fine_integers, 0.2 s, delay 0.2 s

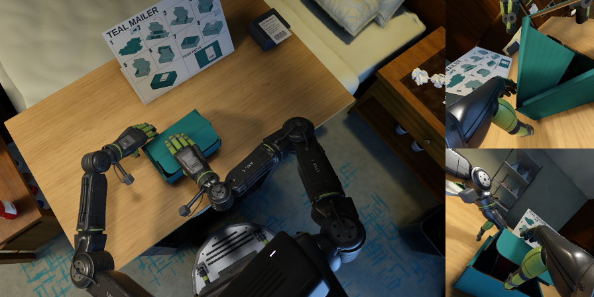R 471 18 143, 55 8 -83, 82 12 55, 96, tips 15 -12 123, 22 106 124, 4 106 125, -13 107 122, -28 104 102. L 598 95 46, 13 -23 -96, -32 91 -26, 84, tips 15 3 124, 21 -97 125, 4 -96 125, -13 -97 121, -28 -97 106. Base. Camera 155 45 1125, 26 -15 -95, -49 -87 1
47141,1761,14349,17638,20311,6161,9600,1522,-1182,12315,2151,10594,12408,401,10609,12517,-1261,10704,12190,-2806,10411,10238,59820,9532,4561,-5113,29793,-3765,8426,1455,269,12434,2094,-9677,12532,390,-9637,12534,-1287,-9694,12112,-2798,-9714,10611,0,0,0

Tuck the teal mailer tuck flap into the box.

46858,1482,15902,17946,20997,5354,9300,1525,-752,12423,2132,10035,12529,402,10092,12517,-1259,10231,12195,-2806,10011,10437,59818,9536,4579,-5107,29786,-3760,8458,1462,235,12416,2101,-9672,12536,396,-9579,12496,-1283,-9697,12109,-2824,-9729,10642,-7,-2,0
